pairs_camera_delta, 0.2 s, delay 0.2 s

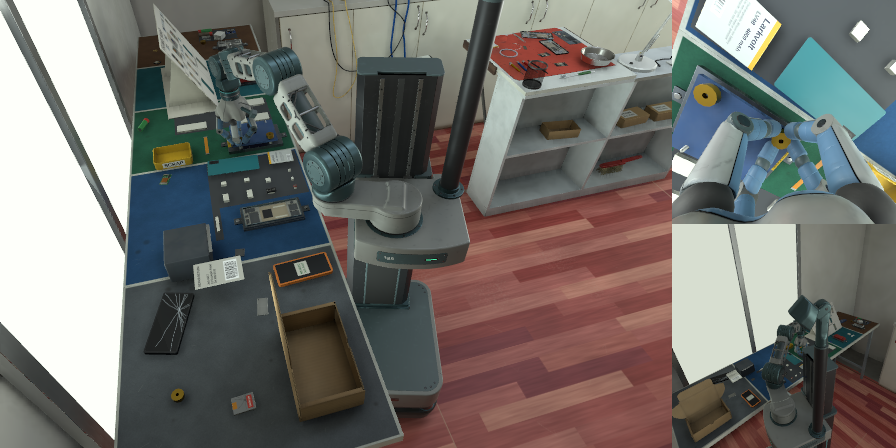R -323 -281 1515, 1 70 71, -99 8 -7, 17, tips 0 -18 156, 14 0 155, 0 18 156, -24 0 156. Base. Camera 933, 0 -70 -71

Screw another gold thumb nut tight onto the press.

position x=-1 y=-3 z=+3 rotation rx=+0.2 ry=+38.2 rz=+39.3 grip=-15 thumb thumb_x=+0 thumb_y=+20 thumb_z=-12 index index_x=-24 index_y=+0 index_z=-16 middle middle_x=-1 middle_y=-31 middle_z=-21 ring ring_x=+34 ring_y=+0 ring_z=-21
